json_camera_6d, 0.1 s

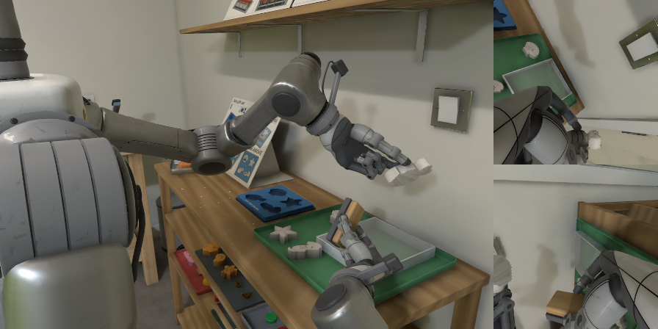R 198 115 682, -10 -66 75, 68 51 53, 20, tips 15 26 134, 15 76 135, 7 49 68, -11 46 61. L 273 1 645, 79 45 -42, -22 -43 -88, 14, tips 15 -30 133, 20 -72 136, 7 -48 68, -11 -47 60. Base. Camera 480, -4 -95 -31
{"right": {"position": [0.198, 0.115, 0.682], "rotation": [0.727, -0.559, -0.398, 0.680, 0.507, 0.530], "gripper": 0.020, "thumb": [0.015, 0.026, 0.134], "index": [0.015, 0.076, 0.135], "middle": [0.007, 0.049, 0.068], "ring": [-0.011, 0.046, 0.061]}, "left": {"position": [0.273, 0.001, 0.645], "rotation": [0.575, -0.783, 0.237, -0.223, -0.428, -0.876], "gripper": 0.014, "thumb": [0.015, -0.030, 0.133], "index": [0.020, -0.072, 0.136], "middle": [0.007, -0.048, 0.068], "ring": [-0.011, -0.047, 0.060]}, "base": [0.000, 0.000, 0.000]}

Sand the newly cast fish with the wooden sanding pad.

{"right": {"position": [0.200, 0.110, 0.675], "rotation": [0.795, -0.422, -0.436, 0.607, 0.549, 0.574], "gripper": 0.005, "thumb": [0.018, 0.059, 0.122], "index": [0.021, 0.044, 0.124], "middle": [0.007, 0.049, 0.069], "ring": [-0.011, 0.046, 0.061]}, "left": {"position": [0.273, 0.001, 0.645], "rotation": [0.575, -0.784, 0.236, -0.224, -0.428, -0.876], "gripper": 0.000, "thumb": [0.018, -0.058, 0.123], "index": [0.022, -0.039, 0.122], "middle": [0.007, -0.049, 0.068], "ring": [-0.011, -0.047, 0.060]}, "base": [0.000, 0.000, 0.000]}
